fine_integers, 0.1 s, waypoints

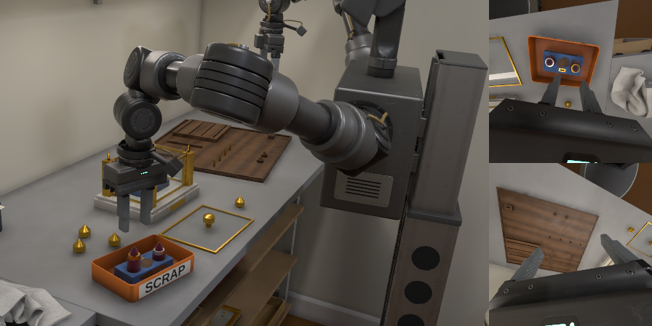R 366 -284 1083, 0 0 -100, -46 89 0, 110. L 448 432 924, 1 0 -100, 48 88 0, 38. Base. Camera 40 1338 1423, 21 -91 -35, -96 -25 8
36558,-28434,108291,-7459,30501,63,11000,44769,43194,92436,7760,30358,-25,3775,0,0,0

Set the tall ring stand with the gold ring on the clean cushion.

36591,-28603,108214,-7235,30613,67,11000,44171,44691,92036,6963,30551,-23,3775,0,0,13
